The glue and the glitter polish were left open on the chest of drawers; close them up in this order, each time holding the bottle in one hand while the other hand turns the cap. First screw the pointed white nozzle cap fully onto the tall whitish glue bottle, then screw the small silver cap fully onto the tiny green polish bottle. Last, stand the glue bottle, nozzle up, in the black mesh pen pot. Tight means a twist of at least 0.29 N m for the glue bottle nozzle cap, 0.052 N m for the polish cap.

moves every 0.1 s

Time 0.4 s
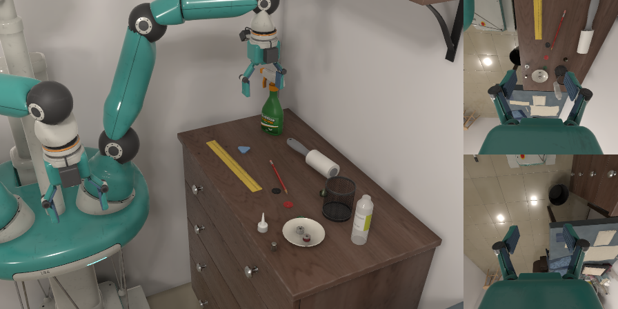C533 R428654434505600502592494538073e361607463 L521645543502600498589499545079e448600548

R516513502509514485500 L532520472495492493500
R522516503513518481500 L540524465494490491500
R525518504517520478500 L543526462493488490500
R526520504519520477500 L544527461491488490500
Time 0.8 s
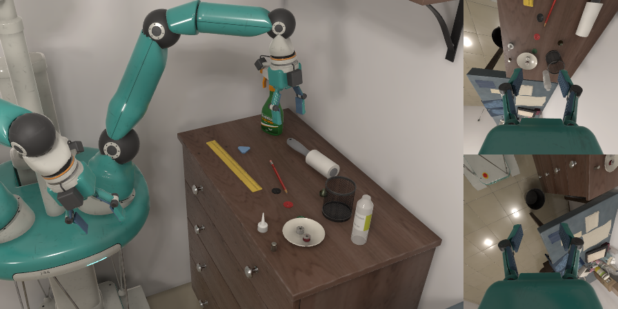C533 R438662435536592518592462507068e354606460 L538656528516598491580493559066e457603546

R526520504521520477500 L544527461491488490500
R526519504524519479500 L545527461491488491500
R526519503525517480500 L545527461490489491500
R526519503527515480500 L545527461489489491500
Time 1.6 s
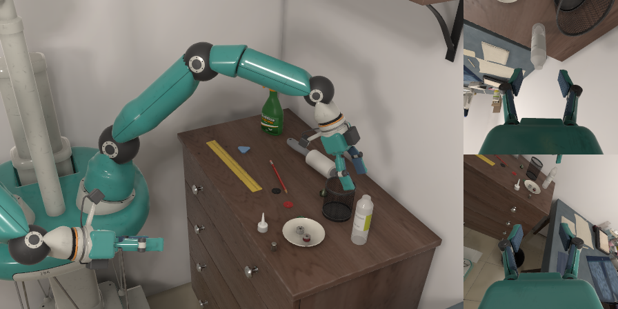C533 R459680438586532540551447432068e357616444 L576681495544586473555498583066e482619534

R511507500513504491500 L523513481493494495500
R505502501507502495500 L512505491
R501500502 L504500498
hold
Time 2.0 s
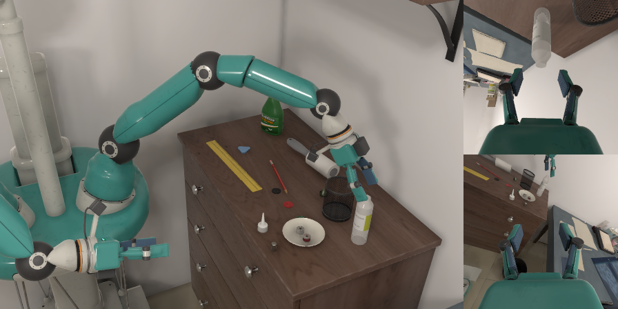C533 R462681438589523540546451426068e361621441 L581683491548583471552500585066e486624531

hold
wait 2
L500498501
R499497502 L500497501
hold
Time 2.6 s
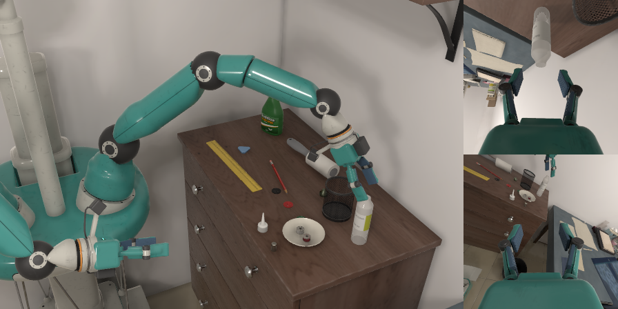C533 R461681438588523540546451426068e361621441 L581683491548583471552500585066e486624531

L499498501
hold
hold
R503501501504500498500 L501507500
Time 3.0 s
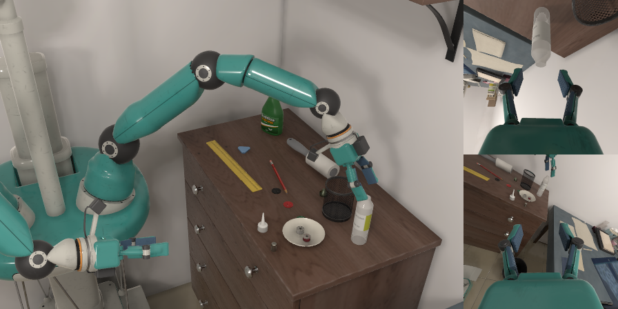C533 R462681439589523540546451426068e361621441 L581683491548583471552500585066e486624531

R506504501509501495500 L501516500499500500492
R512509501515501492500 L502526499
R517512502521501489500 L501529499
R521516502527500486500 L500521500
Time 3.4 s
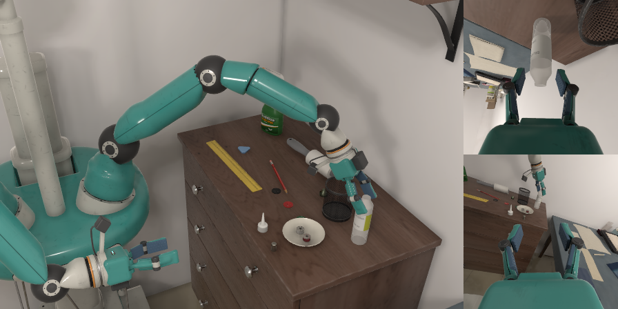C533 R468685439590500543540467415068e368630436 L582695490547583471552501585058e488626531

R523518502531499484500 L500510501500500500476
R521517502529497484500 L500503501
R517514502525496486500
R512510502518497490500
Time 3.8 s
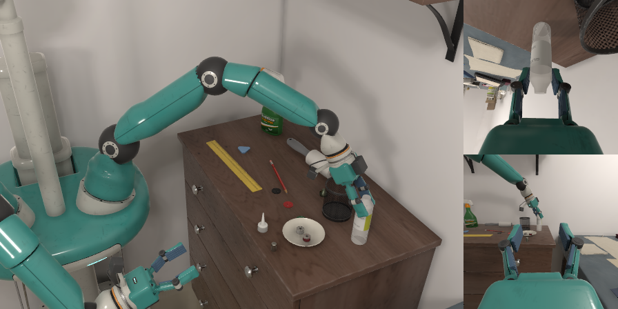C533 R476693440584464539541495409068e384655432 L582696490548583471552501585039e489627531

R507506502511498494500
R503501501505499497500
R501499501 L499498500500499500495
hold
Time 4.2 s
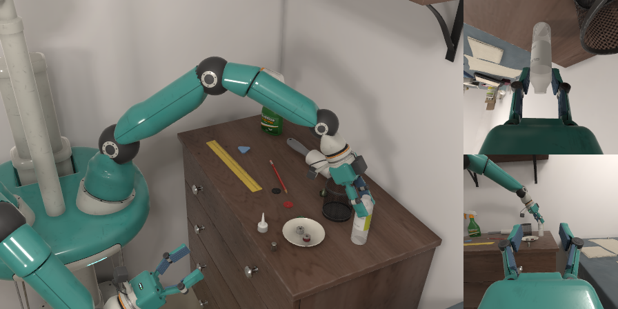C533 R478694440582458538542500409068e388662433 L582696490548583471551501586038e489627531

L500495501
L500484501
L500474501
L499473500
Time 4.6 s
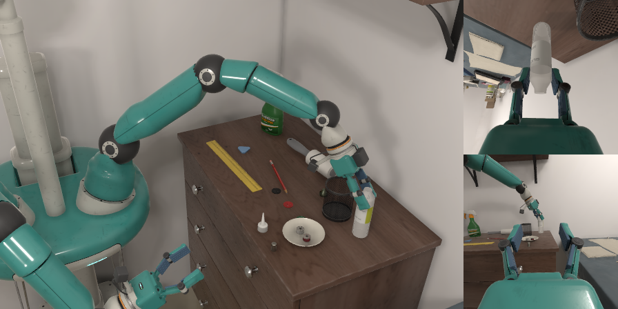C533 R478694440582458538542500409068e388661433 L582689491548583471551500586038e488626531

L499478500
L500487500
L500494501
hold
hold
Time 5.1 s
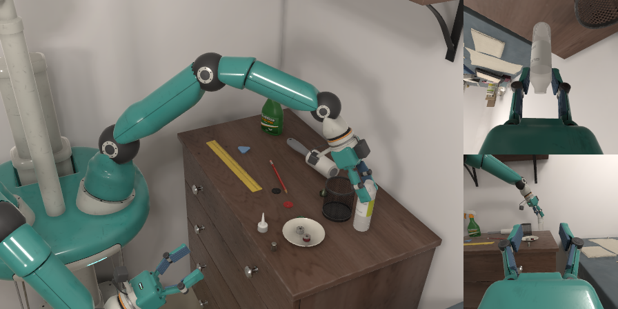C533 R478694440582458538542500409068e388661433 L582685491548583471551501586038e487625531

L491498497
L481498491500498500500
L467497485501495500500
L455497479501494501500
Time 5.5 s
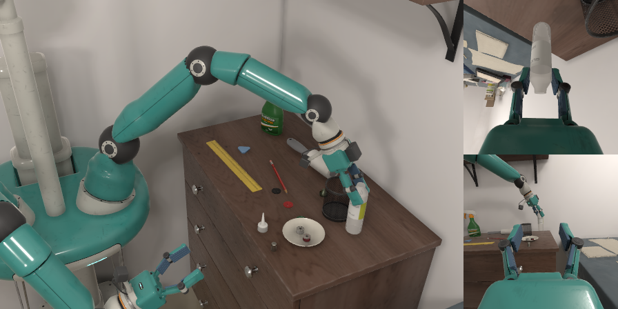C533 R478694440582458538542500409068e388661433 L574685487549583473548500588038e482619531

L447497475500493501500
L443498474500492501500
L442498474500492501500
L443497473500492501500
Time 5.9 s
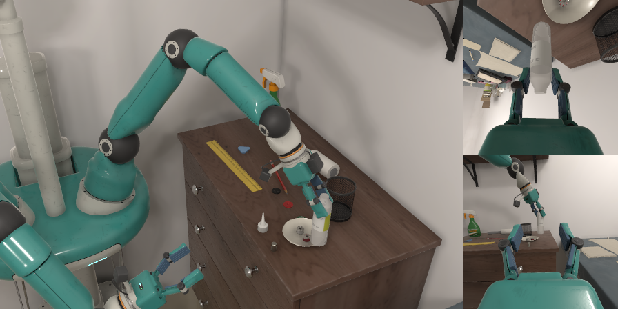C533 R478694440582458538542500409068e388661433 L550684475551583479538500592038e469609531

L444497474500492501500
L444498474500491501500
L443498474500491501500
L443498473500492500500
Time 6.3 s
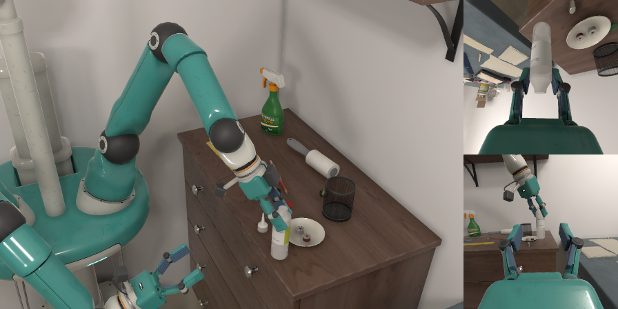C533 R478694440582458538542500409068e388661433 L525684463553584486526500597038e462605529

L444498473500492500500
L444498474500492501500
L444498474500492500500
L445499475500492500500
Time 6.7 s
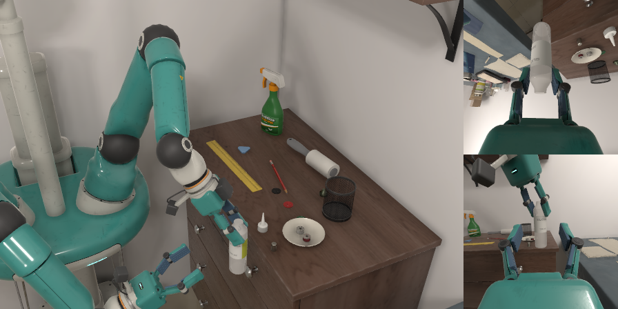C533 R478694440582458538542500409068e388661433 L500683451555583492515500599038e457604520

L450499477500494500500
L456499480
L464499484
L473499488
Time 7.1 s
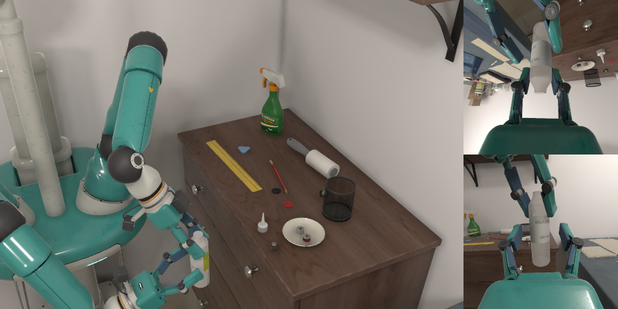C533 R478694440582458538542500409068e388661433 L481683442556583495510500599038e452605511

L483499493
R500499501500500500462 L492499497
L497499499
hold
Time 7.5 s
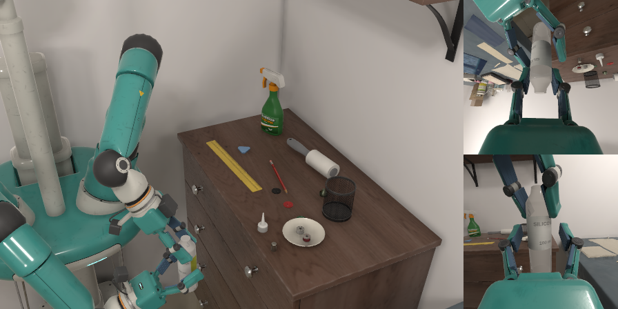C533 R478694440582458538542500409065e388661433 L476683440556583495510500600038e450605508

hold
hold
hold
L499498502500499500500
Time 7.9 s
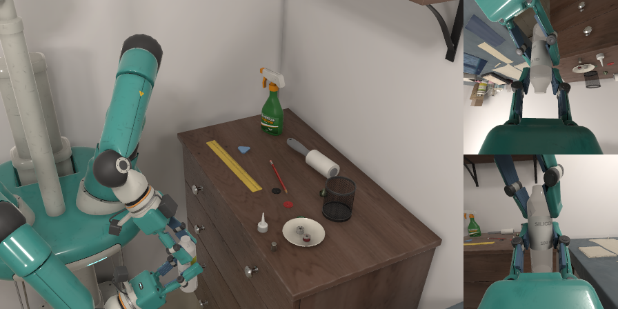C533 R478694440582458538542500409037e388661433 L476683440556583494510500599038e450605508

hold
hold
hold
L500499501500500500522
hold
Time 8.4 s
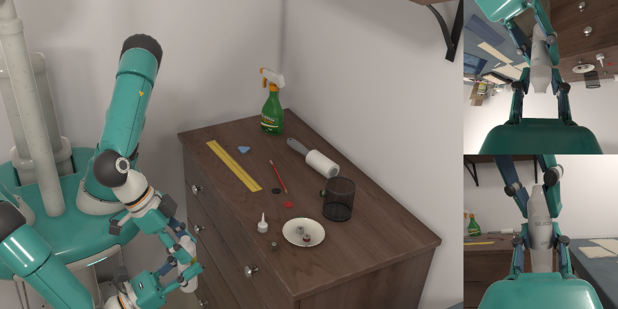C533 R478694440582458538542500409036e388661433 L476683440556583494510500600038e450605508

hold
L499498501
hold
hold
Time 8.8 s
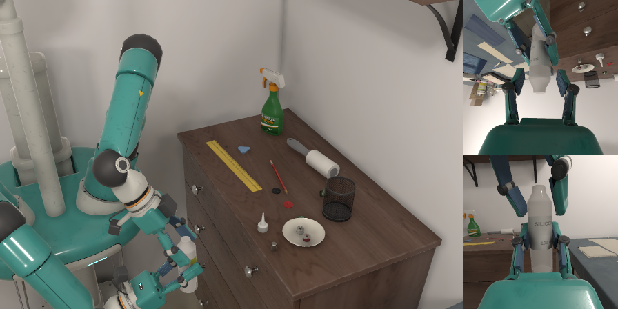C533 R478694440583458538542500409037e388661433 L476683440556583495510500600060e450605508

hold
hold
L500496501
L500492501
L501483502
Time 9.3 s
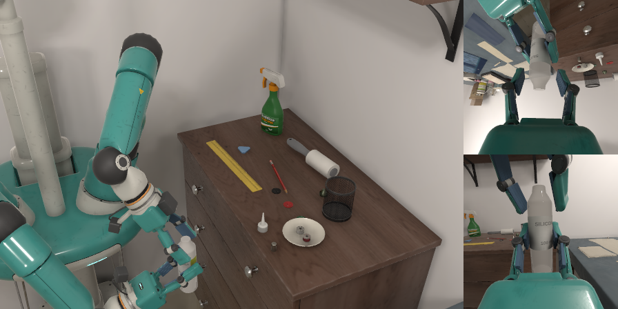C533 R478694440582458538542500409037e388661433 L476681440556583495510500600060e450605509

L502472505500499501500
L508467513499498504490
L517471525498496507500
L526486536498494510500
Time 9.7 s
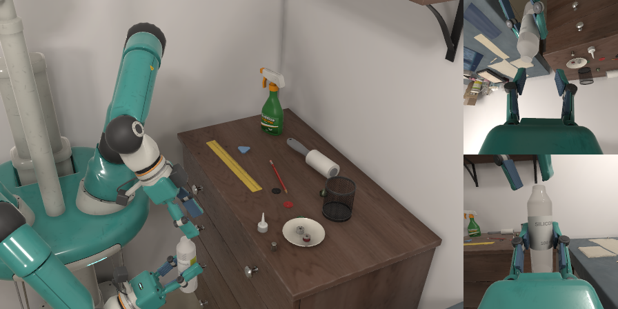C533 R478694440582458538542500409037e388661433 L481669448549587495505503600050e451602518

L530505542498493512500
L532521544498493512500
L532529545498493512500
L532532545499492513500
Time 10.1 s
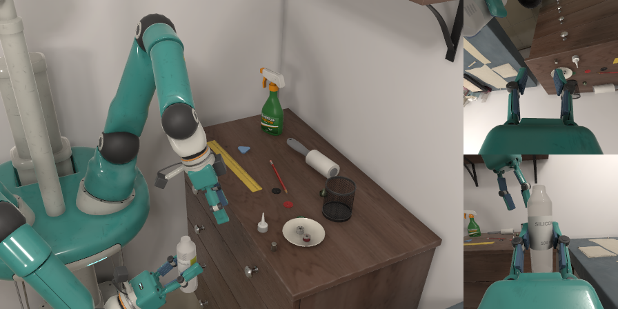C533 R478694440582458538542500409037e388661433 L496679467532595497493506600050e455602533

L532533545499492513500
L532533545499492512500
L532533545500492512500
L531532545501492512500
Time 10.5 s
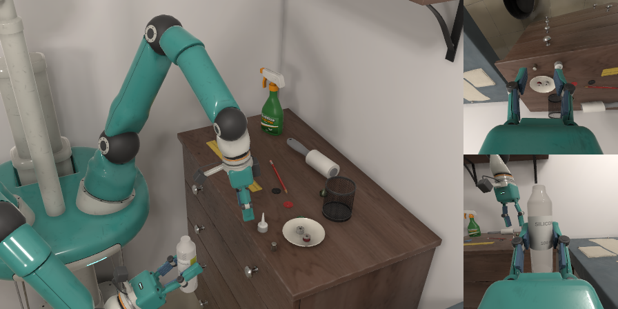C533 R478694440582458538542500409037e388661433 L510695487513599498480504598050e460604537

L530531543501492511500
L525525535501494509500
L518517525501496507500
R499498500 L510509514
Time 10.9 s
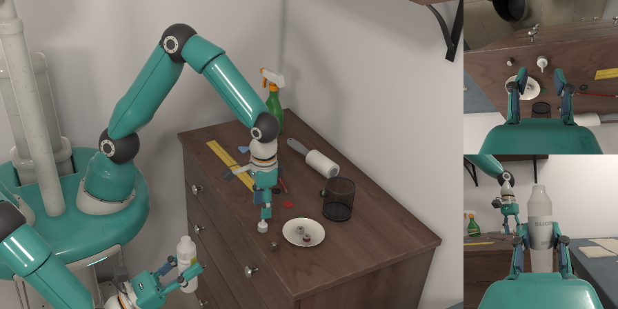C533 R478694440583458538542500409037e388661433 L520705500500600499472501596050e469609536

L503503506501499501500
hold
hold
hold
hold
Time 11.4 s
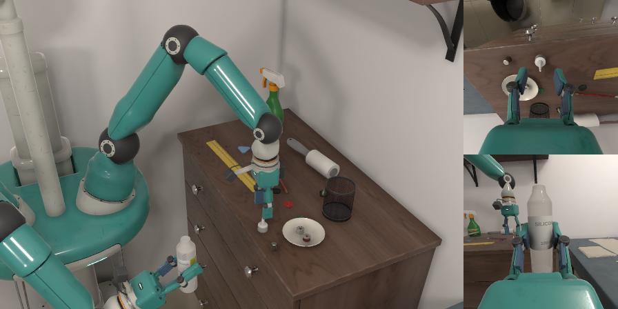C533 R478694440582458538542500409037e387661433 L520705501500600500471500596050e470609536

hold
L500499499
hold
hold
hold
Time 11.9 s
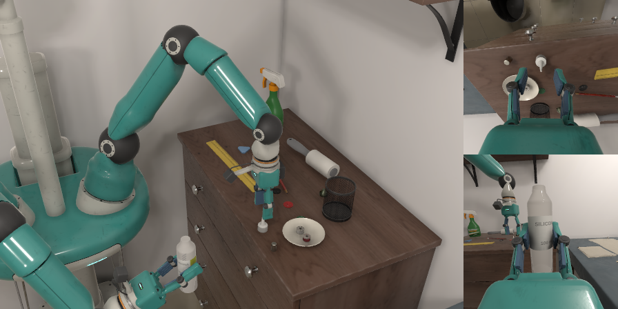C533 R478694440582458538542500409037e387661433 L520706501500600500471500596050e470609536

L500503501
L500510501
L500520501
L500527501500500500492
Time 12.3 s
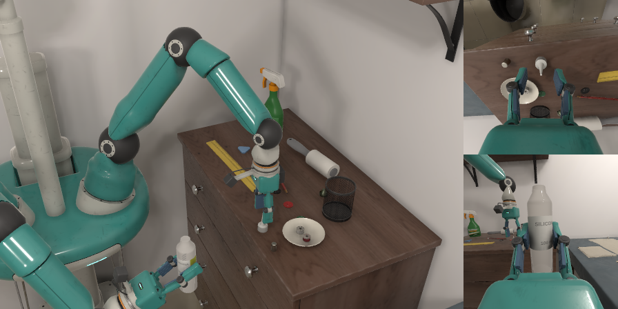C533 R478694440582458538542500409037e387661433 L520711501500600500471500596050e472611535

L500526501
L500521500
L499513500
L499505501
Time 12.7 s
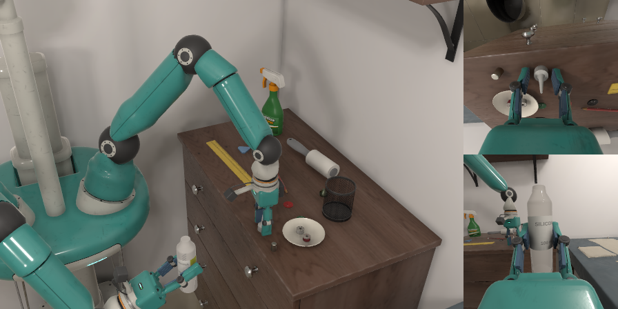C533 R478694440582458538542500409037e387661433 L520720501499600500471500596042e477614533

hold
L500499501
L500499500500500500474
hold
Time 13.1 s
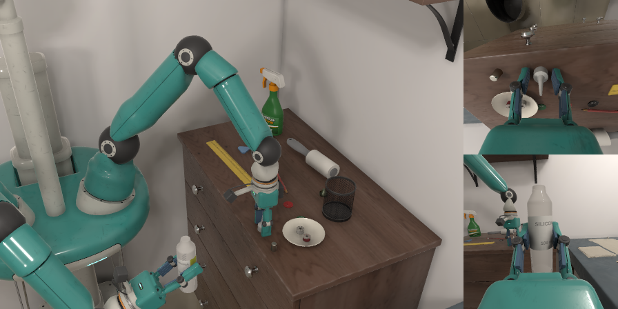C533 R478694440582458538542500409037e387661433 L520721501500600500471500596041e477615533

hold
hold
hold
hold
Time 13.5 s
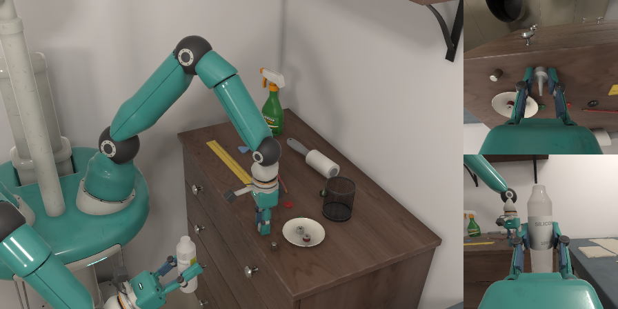C533 R478694440582458538542500409037e387661433 L520721501500600500471500596026e477615533

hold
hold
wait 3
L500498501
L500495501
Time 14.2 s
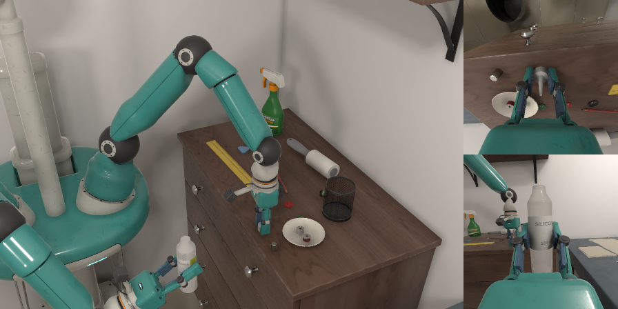C533 R478694440582458538542500409037e387661433 L520721501500600500471500596026e477615533

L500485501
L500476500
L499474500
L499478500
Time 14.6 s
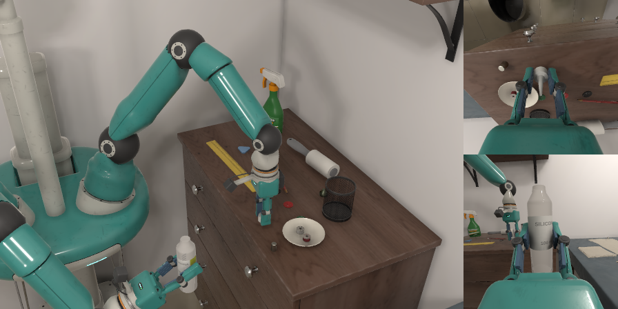C533 R478694440582458538542500409037e388661433 L520711501500600500471500596027e473612534

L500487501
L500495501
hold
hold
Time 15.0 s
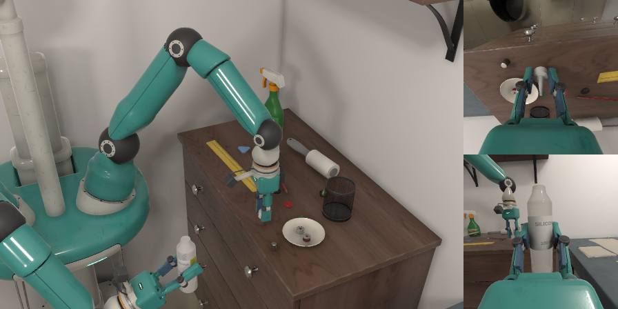C533 R478694440582458538542500409037e388661433 L520709501499600500471500596027e472611535

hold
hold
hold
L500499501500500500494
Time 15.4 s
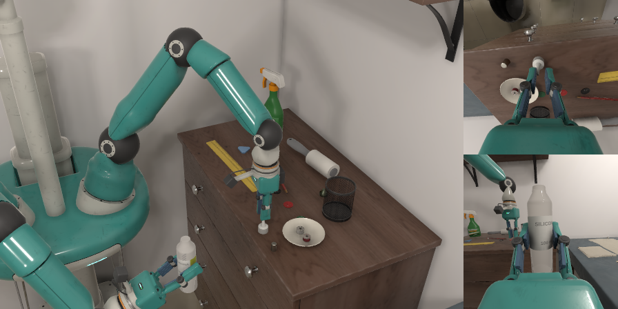C533 R478694440582458538542500409037e387661433 L520710501500600500471500596016e472611535

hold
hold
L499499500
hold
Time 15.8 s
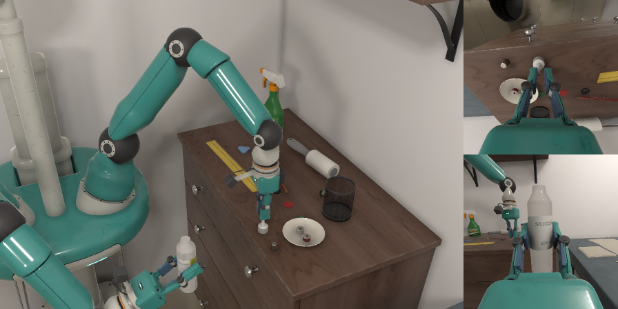C533 R478694440582458538542500409037e387661433 L520710501499600500471500596013e472611535

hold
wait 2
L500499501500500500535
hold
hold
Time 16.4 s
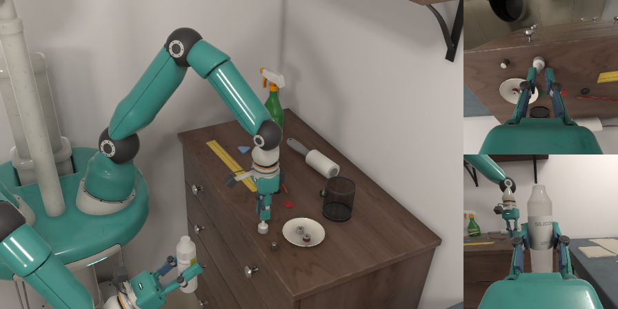C533 R478694440582458538542500409037e387661433 L520710501499600500471499596021e472611535

hold
hold
hold
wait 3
L499500500
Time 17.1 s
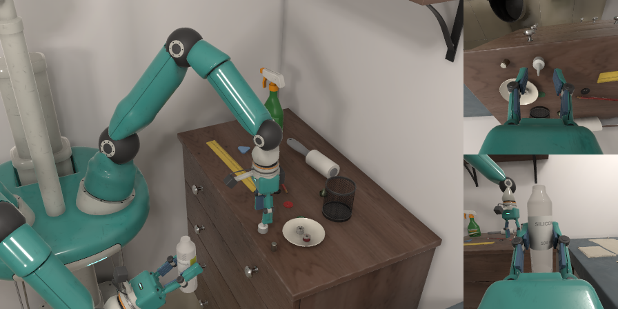C533 R478694440582458538542500409037e387661433 L520710501499600500471499596048e472611535

L500503499
L500510498
L500517498499500500494
L500520499
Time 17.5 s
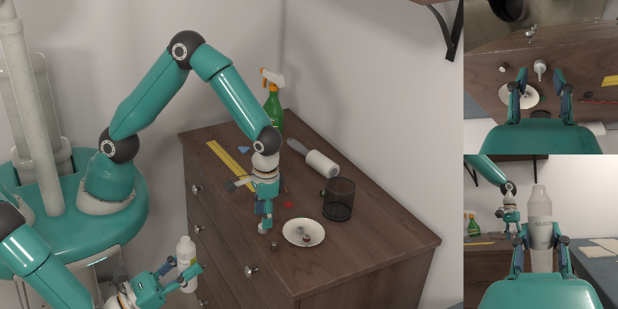C533 R478694440582458538542500409037e387661433 L520715500499600500472500596048e474612534

L500519500500500499500
L500513500
L500505500
hold
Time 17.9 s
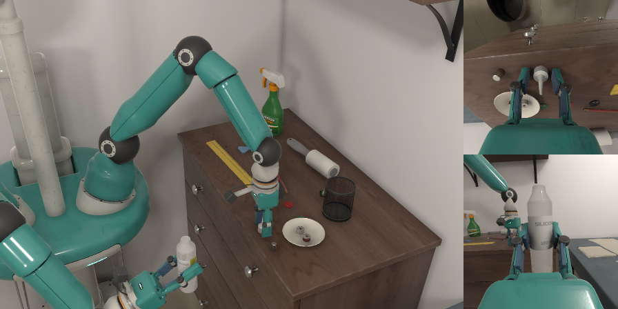C533 R478694440582458538542500409037e387661433 L520721500500600500472500596042e477615532

hold
L499499501500500500474
hold
hold
hold
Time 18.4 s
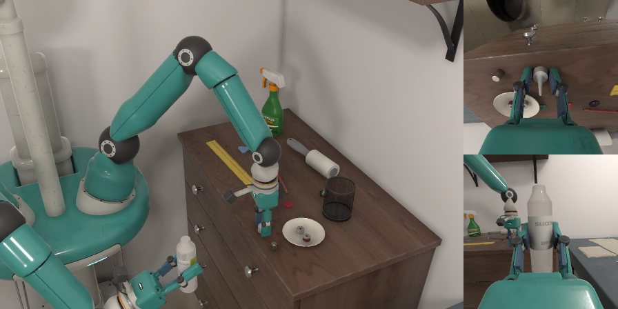C533 R478694440582458538542500409037e387661433 L520721500500600500472500596028e477615532

L500498500
hold
hold
hold
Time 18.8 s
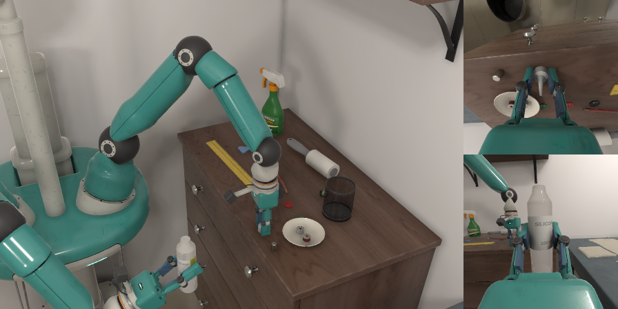C533 R478694440582458538542500409037e387661433 L520721500500600500472500596026e477615532

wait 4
L500495501
L500484501
L500475500
L499474500
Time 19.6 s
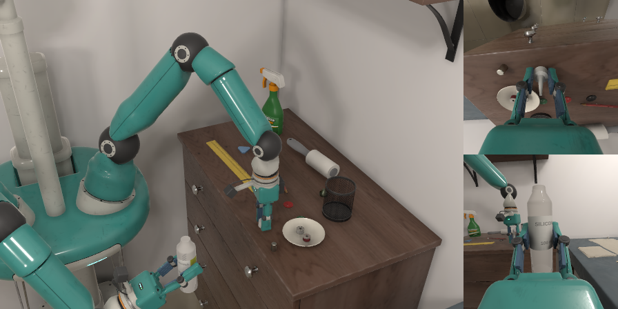C533 R478694440582458538542500409037e388661433 L520715500500600500471500596026e474612533

L499479501
L500488501
hold
hold
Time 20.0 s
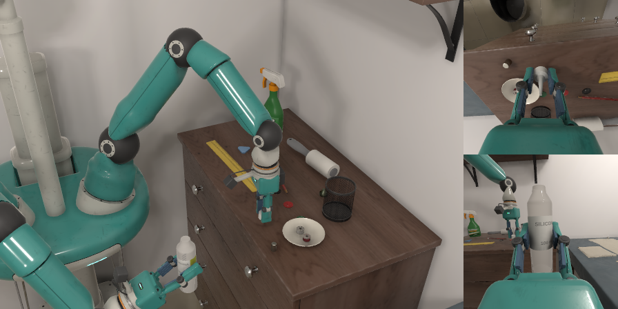C533 R478694440582458538542500409037e388661433 L520710500500600500472500596026e472611535

hold
hold
L495494495500497500500
L490488487500493500500
L482479476500488500500
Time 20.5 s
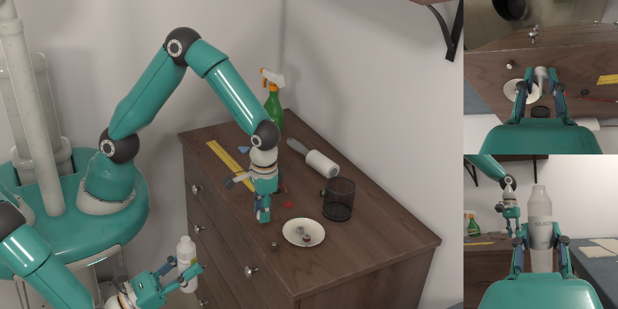C533 R478694440582458538542500409037e387661433 L518707497500600500467500594026e470610534

L475473467500483500500
L470469461499480500500
L469466459499478501500
L468466458499478501500
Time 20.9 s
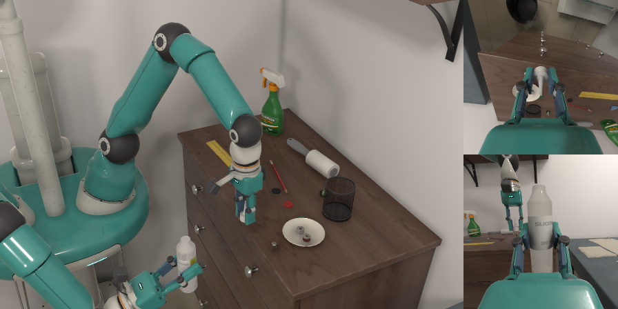C533 R478694440582458538542500409037e388661433 L506695481500600500441500581026e465606532

L469466458500478501500
L469466458500478501500
L468466458499478500500
L468467458499478500500
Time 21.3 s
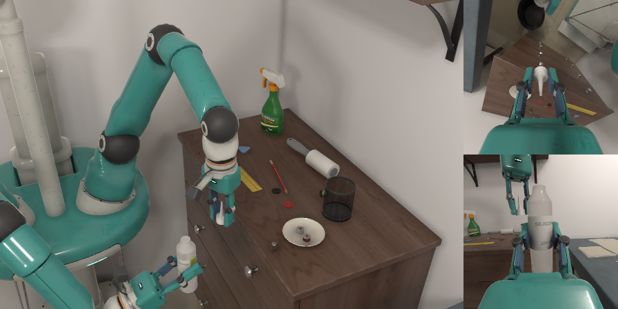C533 R478694440582458538542500409037e387661433 L492680462501600500418501557026e461605525

L468469458500478501500
L470475459500480501500
L473483463499482501500
L480493473499487500500
